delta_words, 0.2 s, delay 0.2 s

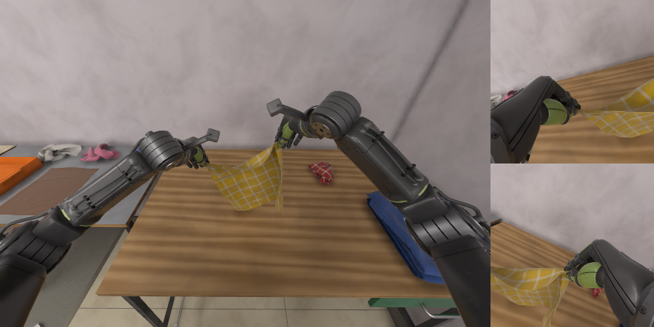R 102 280 471, -24 93 28, 6 -28 96, 0, tips 14 46 124, 23 55 127, 4 44 123, -12 47 121, -28 49 109. L -128 353 471, 25 92 30, 26 24 -94, 0, tips 13 -49 123, 22 -52 126, 4 -49 125, -13 -47 121, -27 -49 109. Base. Head 0 36. Camera 1407, 0 60 80, 100 0 0

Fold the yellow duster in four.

R right 14 down 11 away 1 tipnear 2 ccw 2 tipleft 2t508539476i496472487m502494496r500500500l500501500 L up 31 away 3 tipnear 2 cw 7 tipleft 12t507464477i496526487m501512493r500501500l500499500 B500500500 E499500
